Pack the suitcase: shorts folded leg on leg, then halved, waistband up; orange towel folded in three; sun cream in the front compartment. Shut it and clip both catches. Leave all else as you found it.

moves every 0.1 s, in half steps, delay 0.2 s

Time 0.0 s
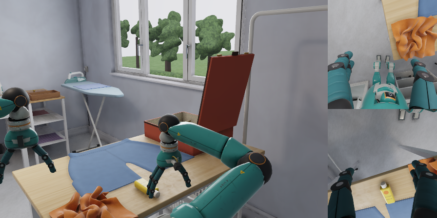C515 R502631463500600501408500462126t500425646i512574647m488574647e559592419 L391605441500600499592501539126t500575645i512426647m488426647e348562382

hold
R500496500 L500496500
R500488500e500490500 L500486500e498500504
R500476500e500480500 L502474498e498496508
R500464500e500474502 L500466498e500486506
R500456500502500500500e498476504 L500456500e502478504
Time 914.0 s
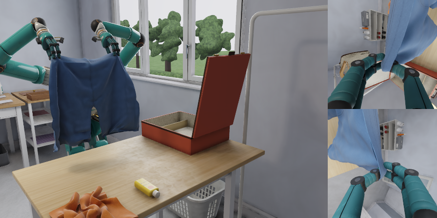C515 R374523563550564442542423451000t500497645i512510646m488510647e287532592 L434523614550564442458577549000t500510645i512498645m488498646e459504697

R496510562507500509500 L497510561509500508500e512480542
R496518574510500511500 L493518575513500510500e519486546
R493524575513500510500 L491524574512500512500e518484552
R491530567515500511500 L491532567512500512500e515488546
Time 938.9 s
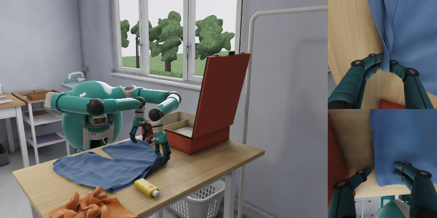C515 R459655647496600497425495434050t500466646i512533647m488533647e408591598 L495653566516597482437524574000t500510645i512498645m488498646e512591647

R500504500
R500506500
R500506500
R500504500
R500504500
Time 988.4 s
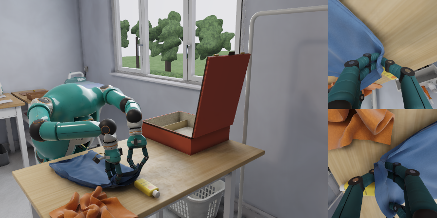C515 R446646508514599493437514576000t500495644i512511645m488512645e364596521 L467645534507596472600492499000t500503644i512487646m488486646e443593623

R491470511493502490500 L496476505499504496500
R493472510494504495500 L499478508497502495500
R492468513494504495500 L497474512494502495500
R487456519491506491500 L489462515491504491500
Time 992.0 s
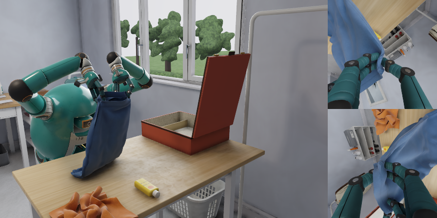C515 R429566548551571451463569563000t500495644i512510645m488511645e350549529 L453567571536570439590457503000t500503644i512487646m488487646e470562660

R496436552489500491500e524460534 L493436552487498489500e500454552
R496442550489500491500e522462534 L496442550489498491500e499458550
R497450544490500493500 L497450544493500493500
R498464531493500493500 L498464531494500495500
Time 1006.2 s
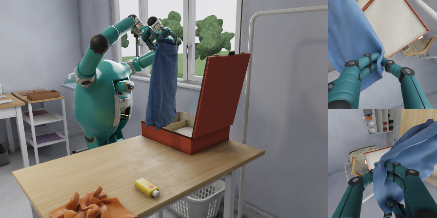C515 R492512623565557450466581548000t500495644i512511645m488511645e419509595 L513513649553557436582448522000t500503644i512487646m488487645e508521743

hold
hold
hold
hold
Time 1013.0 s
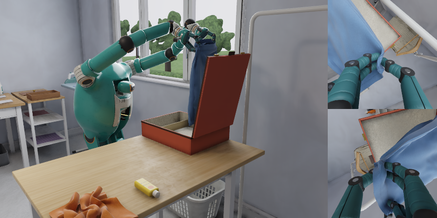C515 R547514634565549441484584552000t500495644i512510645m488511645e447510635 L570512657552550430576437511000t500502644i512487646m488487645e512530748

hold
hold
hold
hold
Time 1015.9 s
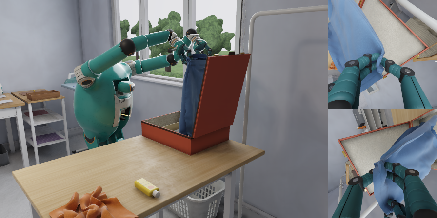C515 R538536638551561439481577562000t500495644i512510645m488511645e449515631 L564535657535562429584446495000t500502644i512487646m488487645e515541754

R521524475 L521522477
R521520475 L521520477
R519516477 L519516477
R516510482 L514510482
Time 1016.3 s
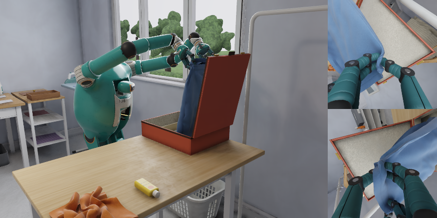C515 R542541632551561439481576562000t500495644i512510645m488511645e451519629 L569540652535562429584446495000t500502644i512487646m488487645e515543749

R510508490 L510506490
R505502495 L505504495
hold
L500500500
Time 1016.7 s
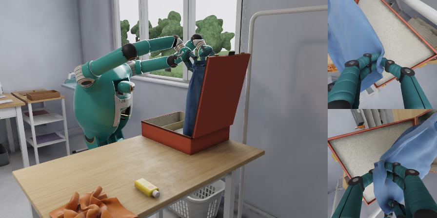C515 R544542630551561439481576562000t500495644i512510645m488511645e452521629 L570542650535562429584446495000t500502644i512487646m488487645e515543745

hold
hold
hold
R498498500
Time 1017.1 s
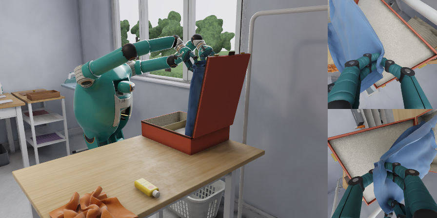C515 R544542630551561439481577562000t500495644i512510645m488511645e452521629 L571542649535562429584446495000t500502644i512487646m488487645e515543745

hold
R498498500
hold
hold
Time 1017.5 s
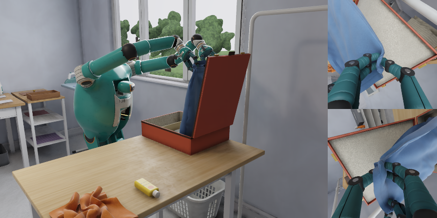C515 R544542630551561439481577562000t500495644i512510645m488511645e451521629 L570542649535562429584446495000t500502644i512487646m488487645e515543745

hold
hold
hold
hold
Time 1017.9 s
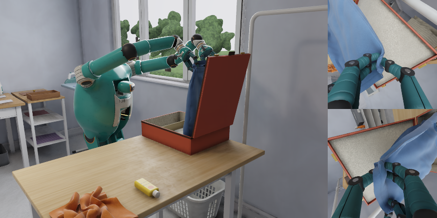C515 R544542630551561439481577562000t500495644i512510645m488511645e451521629 L571542649535562429584446495000t500502644i512487646m488487645e515543745

E500503
E500520
E500545
E500564
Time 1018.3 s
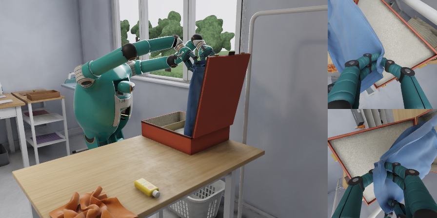C515 R544542630551561439481577562000t500495644i512510645m488511645e451521629 L571542649535562429584446495000t500502644i512487646m488487645e515543745

E500563
E500542
hold
hold
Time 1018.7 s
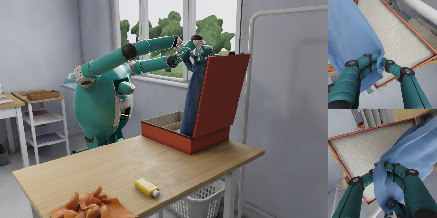C515 R544542630551561439481577562000t500495644i512510645m488511645e451521629 L571542649535562429584446495000t500502644i512487646m488487645e515543745

hold
hold
hold
hold
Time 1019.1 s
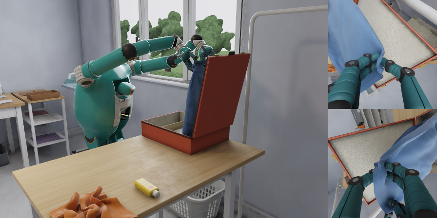C515 R544542630551561439481577562000t500495644i512510645m488511645e451521629 L571542649535562429584446495000t500502644i512487646m488487645e515543745

hold
hold
hold
hold
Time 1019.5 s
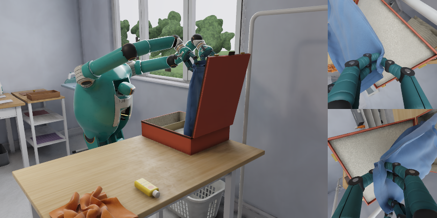C515 R544542630551561439481577562000t500495644i512510645m488511645e451521629 L571542649535562429584446495000t500502644i512487646m488487645e515543745

hold
hold
hold
hold
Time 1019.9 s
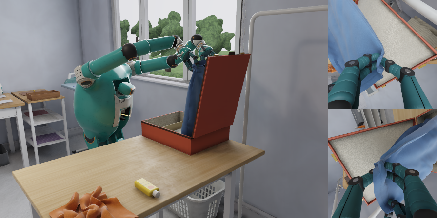C515 R544542630551561439481577562000t500495644i512510645m488511645e451521629 L571542649535562429584446495000t500502644i512487646m488487645e515543745

hold
hold
hold
hold
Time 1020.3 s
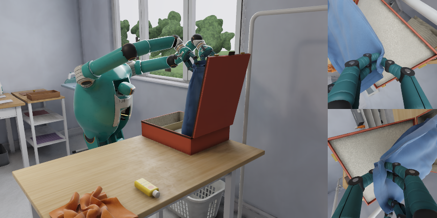C515 R544542630551561439481577562000t500495644i512510645m488511645e451521629 L571542649535562429584446495000t500502644i512487646m488487645e515543745

hold
hold
hold
hold
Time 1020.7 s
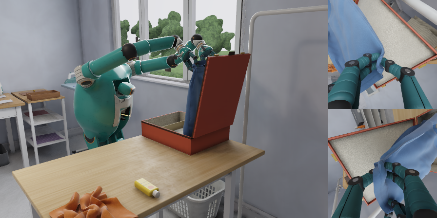C515 R544542630551561439481577562000t500495644i512510645m488511645e451521629 L571542649535562429584446495000t500502644i512487646m488487645e515543745

hold
hold
hold
hold
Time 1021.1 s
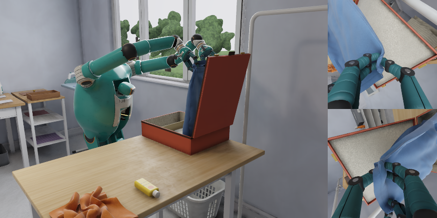C515 R544542630551561439481577562000t500495644i512510645m488511645e451521629 L571542649535562429584446495000t500502644i512487646m488487645e515543745

hold
hold
hold
hold
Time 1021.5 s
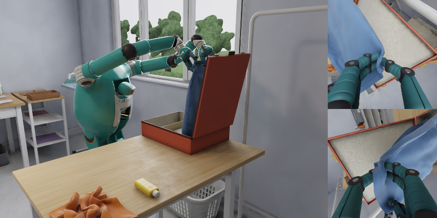C515 R544542630551561439481577562000t500495644i512510645m488511645e451521629 L571542649535562429584446495000t500502644i512487646m488487645e515543745

hold
hold
hold
hold
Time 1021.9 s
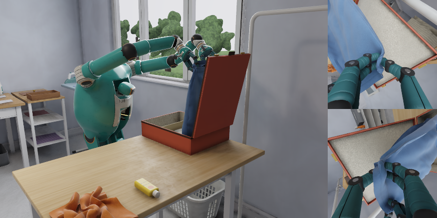C515 R544542630551561439481577562000t500495644i512510645m488511645e451521629 L571542649535562429584446495000t500502644i512487646m488487645e515543745

hold
hold
hold
hold
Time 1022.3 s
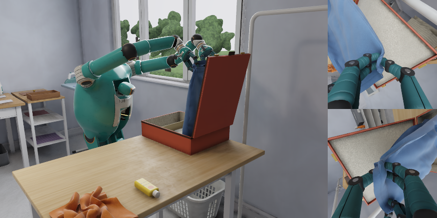C515 R544542630551561439481577562000t500495644i512510645m488511645e451521629 L571542649535562429584446495000t500502644i512487646m488487645e515543745

hold
hold
hold
hold
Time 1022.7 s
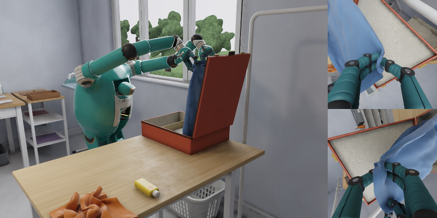C515 R544542630551561439481577562000t500495644i512510645m488511645e451521629 L571542649535562429584446495000t500502644i512487646m488487645e515543745

hold
hold
hold
hold
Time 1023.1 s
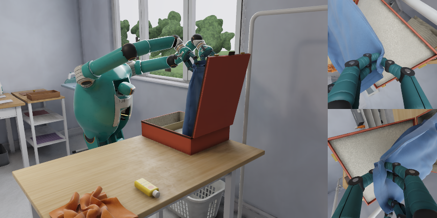C515 R544542630551561439481577562000t500495644i512510645m488511645e451521629 L571542649535562429584446495000t500502644i512487646m488487645e515543745

hold
hold
hold
hold
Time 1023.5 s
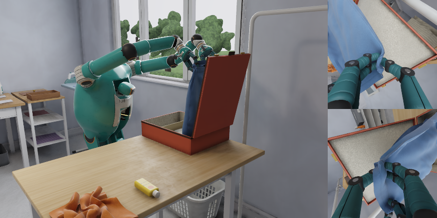C515 R544542630551561439481577562000t500495644i512510645m488511645e451521629 L571542649535562429584446495000t500502644i512487646m488487645e515543745

hold
hold
hold
hold
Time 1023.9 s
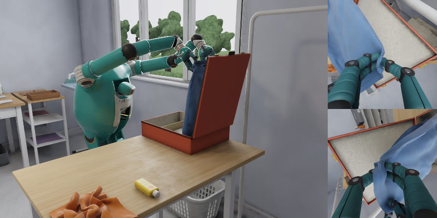C515 R544542630551561439481577562000t500495644i512510645m488511645e451521629 L571542649535562429584446495000t500502644i512487646m488487645e515543745

hold
hold
hold
hold
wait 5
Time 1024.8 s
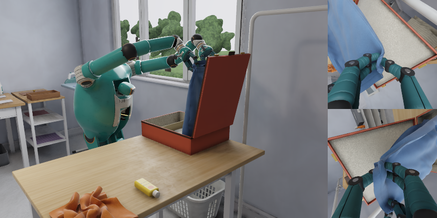C515 R544542630551561439481577562000t500495644i512510645m488511645e451521629 L571542649535562429584446495000t500502644i512487646m488487645e515543745

hold
hold
hold
hold
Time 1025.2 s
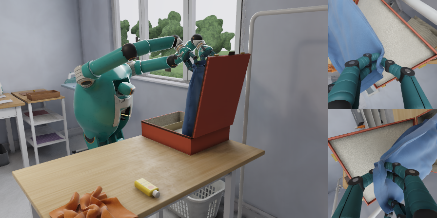C515 R544542630551561439481577562000t500495644i512510645m488511645e451521629 L571542649535562429584446495000t500502644i512487646m488487645e515543745

hold
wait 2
R511504493 L511504493
R524510486 L524508486
R531518483 L531516485
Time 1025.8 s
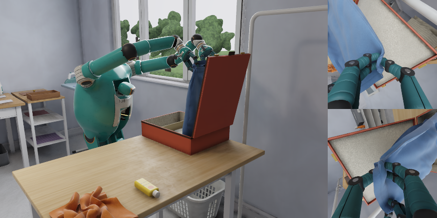C515 R546543629551561439481576562000t500495644i512510645m488511645e452521629 L572542649535562429584446495000t500502644i512487646m488487645e515543744

R531520485 L532520487
R519522494 L519522494
R503524503500500502500 L503522503502498500500
R487526515503498503500 L487526515504498501500
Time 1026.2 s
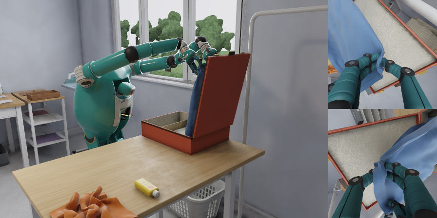C515 R551548627550562439481576562000t500495644i512510645m488511645e454525633 L577547646535562429584447495000t500502644i512487646m488487645e514543739

R477526526505498503500 L479528525507498503500
R472526529505498503500 L473530533507498505500
R470528531505498503500 L471528535
R472528531507498503500 L473528533505500503500
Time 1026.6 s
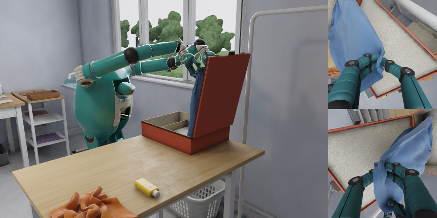C515 R547553632550564442478574563000t500495644i512510645m488511645e454526629 L573552651535565432585448494000t500502644i512487646m488487645e515547746

R476526528507498505500 L474528531507498505500
R477526526505498505500 L476526528505498505500
R477528526505498505500 L478526528505500505500
R477528526505498505500 L478528528505500505500
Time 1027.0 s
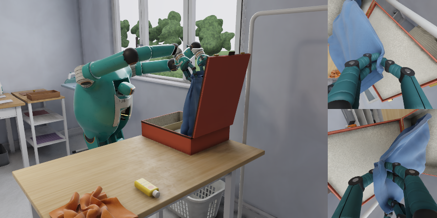C515 R541560639549568446475571566000t500495644i512510645m488511645e453527626 L567560659534569436587451493000t500502644i512487646m488487645e516551756

R477526526505498503500 L476526528505498503500
R477526526505498503500 L476526530507498503500
R477526526505498505500 L478526528507498505500
R477526526505498505500 L478528528505498505500
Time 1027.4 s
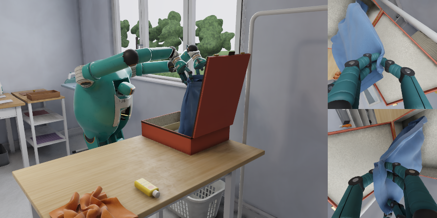C515 R536566645548571449472567568000t500495644i512510645m488511645e453529624 L562566665533572439588453492000t500502644i512487646m488487645e516553763

R477528526505498505500 L478528528505498505500
R477528526505498503500 L478526528505500503500
R477526526505498503500 L478526530505500503500
R477526526505498505500 L476528528507498505500
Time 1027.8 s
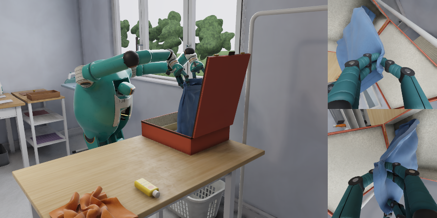C515 R532572650547574453469564570000t500495644i512510645m488511645e454531623 L557571671532575442589456492000t500502644i512487646m488487645e515555770

R478528528507498505500 L478528528507498505500
R478528528507498505500 L478528528505498503500
R479526525505498503500 L478528530505498505500
R477526526505498503500 L478526528507500505500
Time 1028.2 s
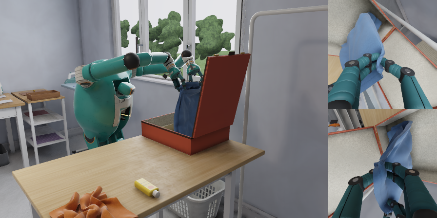C515 R526579656545578457466560573000t500495644i512511645m488511645e454534623 L551578678530578446591459491000t500502644i512487646m488487645e513557776

R477528526505498505500 L478528528507500505500
R477528526505498505500 L478528528505500505500
R478528528505498505500 L478528528505498505500
R477528526507498505500 L478528528507498505500
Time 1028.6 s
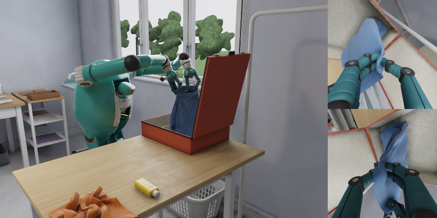C515 R522584661544581460463556574000t500495644i512511645m488511645e455537623 L547584683528581449592462490000t500502644i512487646m488487645e512558782

R477528526507498505500 L478528528507500505500
R477528526505500505500 L478528528505500505500
R477526526505498505500 L478528530505498505500
R477528526505498505500 L478528528507498505500
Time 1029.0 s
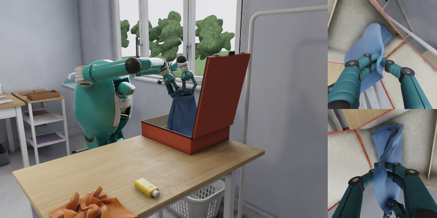C515 R517591667541584465460552576000t500495644i512511645m488511645e456540624 L542590689525584453593466489000t500502644i512487646m488487645e509559787

R477528526505498505500 L478528528507500505500
R477528526505498505500 L478528528507500505500
R477528526505498505500 L480528527505498505500
R479526523505498505500 L481526525505498503500
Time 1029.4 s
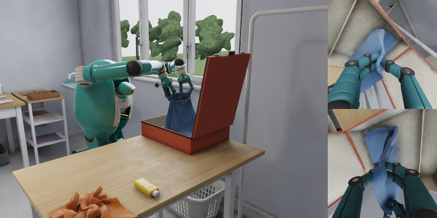C515 R512597673539587469457547577000t500495644i512511646m488511645e457544625 L537596695523587457595469489000t500502644i512487646m488487645e507560792

R484522520505500503500e501506504 L483522522505500503500
R487516515505500503500 L487516515505500503500
R490510510 L492510510
L497506505
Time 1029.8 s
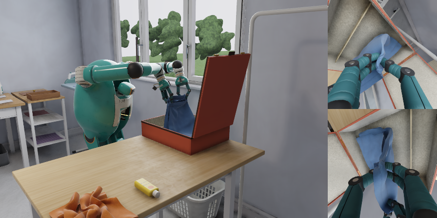C515 R508603678537589472455543579000t500495644i512511646m488511645e458546626 L532602700521589460595472488000t500502644i512487646m488487645e505560796

R498500500
hold
hold
hold
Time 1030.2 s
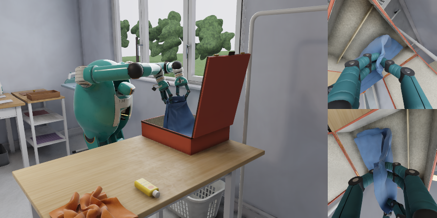C515 R508603678536589473455543579000t500495644i512511646m488511645e458546626 L532602701521589460595472488000t500502644i512487646m488487645e505560796

L500500502
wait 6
R503504495500498500500 L503506495502500500500
R510510490500496500500 L508516490504498499500
R517516484500494502500 L514524482503498497500
R520518479500494502500 L519526477503498495500
R523518474500496500500 L520526473503498495500
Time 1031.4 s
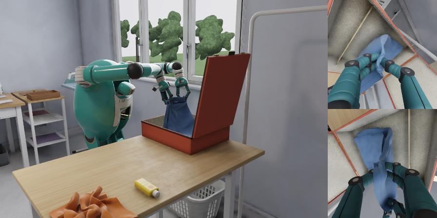C515 R509605677537589473454543578000t500495644i512511646m488511645e458548625 L533605699522590462595472489000t500502644i512487646m488487645e506562794

R524516472502496498500 L522522472503500495500
R526514471 L526518471503500495500
R526514469501500496500 L528514469503500495500
R527514467501500496500 L528514469503502495500
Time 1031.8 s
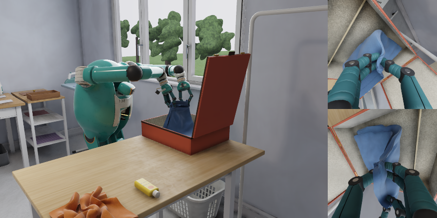C515 R515609671538589475451542576000t500495644i512511646m488511645e457550621 L538610693525590464595470489000t500502644i512487646m488487645e509566786

R527514467 L528514469503502495500
R530512469502500498500 L530512469503502493500
R529512467501500496500 L530512469503500493500
R527514467 L528516469503500495500
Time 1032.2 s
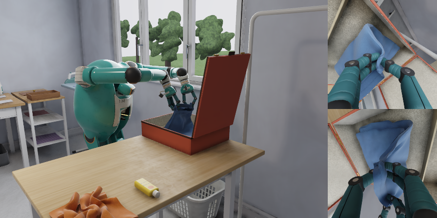C515 R521612665539589476452542577000t500495644i512511646m488511645e455552618 L545613686527590465593467487000t500502644i512487646m488487645e512569778

R526516469502498498500 L526516469503502495500
R526518469501498496500 L526518471503502493500
R526520469 L526520471
R524520472499500496500 L526522471501500496500
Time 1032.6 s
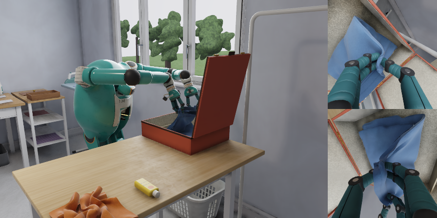C515 R528616657542588477452543577000t500495644i512511646m488511645e454555615 L552617679531589467592463485000t500502644i512487646m488487645e514571770

R524522472 L527522473501500494500
R524524472499500496500 L525524474501500494500
R524524472 L525524474503500495500
R524524472502500498500 L525526474503502495500
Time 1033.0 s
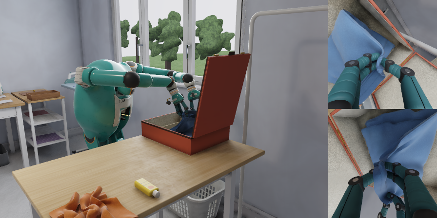C515 R534621651544587476453545576000t500495644i512511646m488511645e454559615 L557622672533588467590460485000t500502644i512487646m488487645e514574762

R524524472501500496500 L525526474503502495500
R523526474 L525526476501500496500
R523526474499498496500 L525526476501500494500
R521528475 L523528476
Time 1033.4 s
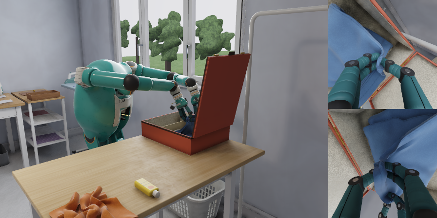C515 R539626645545586477454545577000t500495644i512511646m488511645e454563615 L563627666535588468589458483000t500502644i512487646m488487645e514576754

R520528473502500498500 L523528476501500496500
R521528475 L523530476501500496500
R521530475499500496500 L522532479501500496500
R521532477 L522532481
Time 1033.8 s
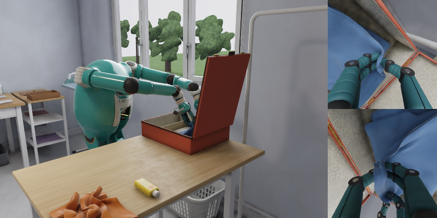C515 R543632640547585477454545576000t500495644i512511646m488511645e454567616 L567633661537587469588456482000t500502644i512487646m488487645e513579746

R519530477 L522532481501500496500
R516528480500500498500 L518528481
R514526482 L515526484
R511518485 L514520489
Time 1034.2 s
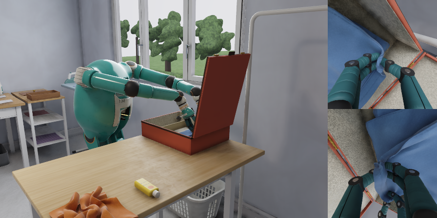C515 R548640634548585477455546576000t500495644i512511646m488511645e454571619 L572641656539587469587454482000t500502644i512487646m488488645e511581738

R506512490 L511514493502500498500
R503506495
L502502502
R500500498
